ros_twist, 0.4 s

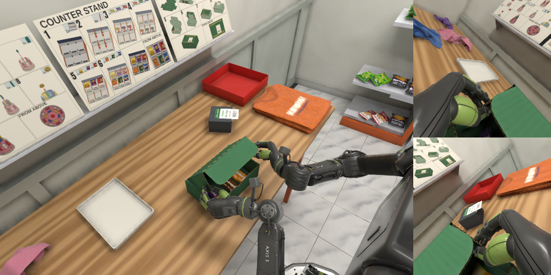R 525 -112 130, 89 29 -34, 32 -95 1, 3, tips 16 34 125, 23 52 125, 7 52 124, -10 43 56, -22 42 51. L 524 127 129, 90 -28 -33, -29 -96 0, 0, tips 17 -38 124, 25 -52 125, 5 -51 124, -10 -43 56, -22 -42 51. Base. Camera 182 427 816, 53 -49 -70, -72 -69 -6

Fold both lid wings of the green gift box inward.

right_twist: {linear: {x: 0.000, y: 0.000, z: 0.000}, angular: {x: 0.00, y: 0.00, z: 0.00}}
right_gripper: {position: 0.015}
right_thumb: {thumb_x: -0.002, thumb_y: -0.009, thumb_z: -0.001}
right_index: {index_x: -0.001, index_y: 0.015, index_z: 0.000}
right_middle: {middle_x: -0.003, middle_y: 0.017, middle_z: 0.002}
right_ring: {ring_x: 0.000, ring_y: -0.004, ring_z: 0.012}
right_little: {little_x: -0.001, little_y: -0.002, little_z: 0.008}
left_twist: {linear: {x: 0.000, y: 0.000, z: 0.000}, angular: {x: 0.00, y: 0.00, z: 0.00}}
left_gripper: {position: 0.001}
left_thumb: {thumb_x: 0.000, thumb_y: 0.000, thumb_z: 0.000}
left_index: {index_x: 0.000, index_y: 0.000, index_z: 0.000}
left_middle: {middle_x: 0.000, middle_y: 0.000, middle_z: 0.000}
left_ring: {ring_x: 0.000, ring_y: 0.000, ring_z: 0.000}
left_little: {little_x: 0.000, little_y: 0.000, little_z: 0.000}
cmd_vel: {linear: {x: 0.000, y: 0.000}, angular: {z: 0.000}}
